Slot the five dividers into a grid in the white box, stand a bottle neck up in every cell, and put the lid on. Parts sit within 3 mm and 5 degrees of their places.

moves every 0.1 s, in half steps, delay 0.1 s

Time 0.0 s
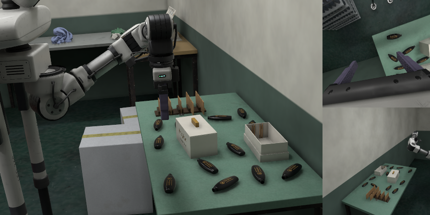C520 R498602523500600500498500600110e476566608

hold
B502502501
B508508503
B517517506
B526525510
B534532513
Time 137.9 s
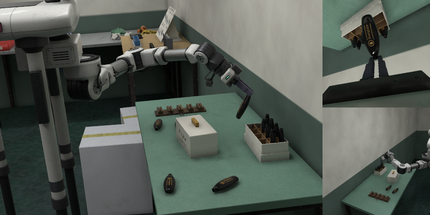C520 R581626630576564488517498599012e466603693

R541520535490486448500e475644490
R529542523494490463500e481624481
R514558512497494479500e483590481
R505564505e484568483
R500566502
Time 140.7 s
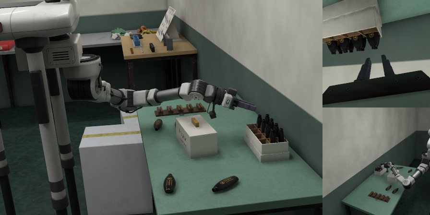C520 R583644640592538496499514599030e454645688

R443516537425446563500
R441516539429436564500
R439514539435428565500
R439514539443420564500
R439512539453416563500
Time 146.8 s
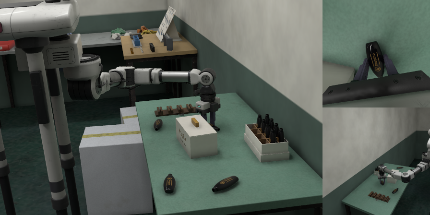C520 R542680678500600501574500568040e453620697

hold
hold
hold
R500500500500500500513
hold
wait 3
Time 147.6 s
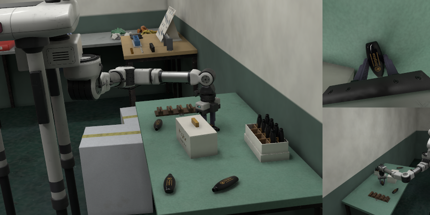C520 R542680678500600501574500567041e453621697

hold
R500492500
R500476500
R507462493503500505500
R518456479511500510500
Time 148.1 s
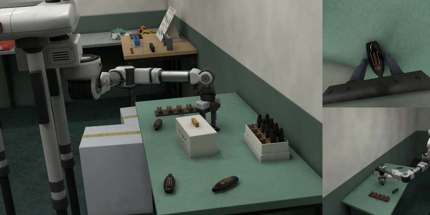C520 R542678678500600501574500567053e453620697

R537458457523500522477
R557466436537500534500e647432430
R564472429541500537500
R552478441536500530500
R532484465521500518500
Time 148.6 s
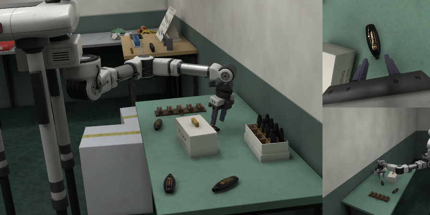C520 R552669667479595522574500567038e479607685

R515492484509500508500
hold
Re505460493
hold
hold
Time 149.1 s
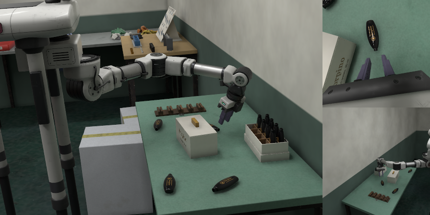C520 R556667662471591531574500567030e489602676

hold
R500500502500500500500
hold
R495508503
R490526511e497492504
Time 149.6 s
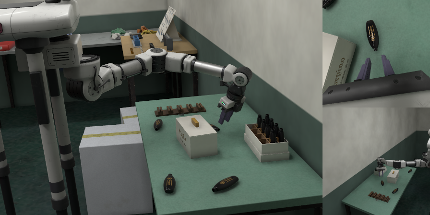C520 R556667662472591531574500567030e489600676

R485542518e491492509
R482548521
R483548518
R488536512
R495520507500502500470
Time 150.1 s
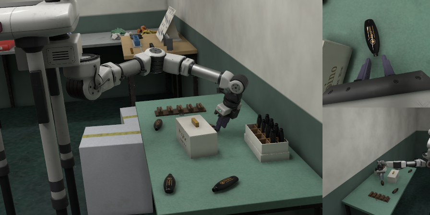C520 R553676666471591531574500568030e487601678

R498510502
R500504500500500500500
R500500500
hold
hold
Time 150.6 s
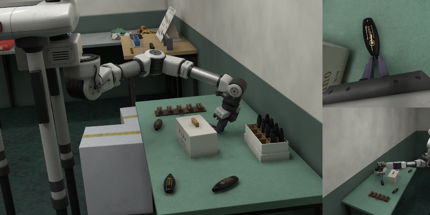C520 R552679667472591531574500567012e487602679

R500490500
R500472500
R501444496498508502500
R501414492493520503500
R505408485487542504500
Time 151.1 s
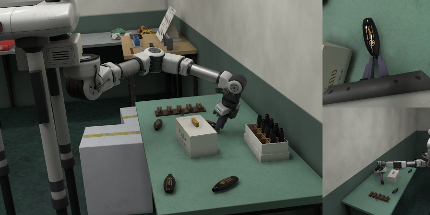C520 R552673667472591531575501566012e486599679

R508428475481564507500
R511452467478582509500
R512464463478590511500
R510466463480594509500
R510468463485594508500
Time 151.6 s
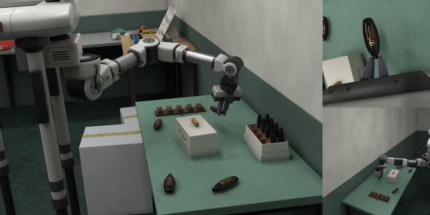C520 R554657660484594530598512514012e482589681

R512468463487594506500
R512468463491596507500
R512466463495596507500e489492506
R512466463499596506500
R512468463501596504500
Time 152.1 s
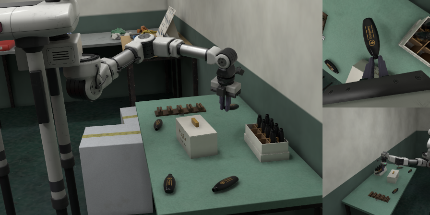C520 R557648651502597526575516435012e479585683

R512468463504596503500
R510466463508596503500
R512464463512594502500
R510466463516594501500
R510466463518594501500
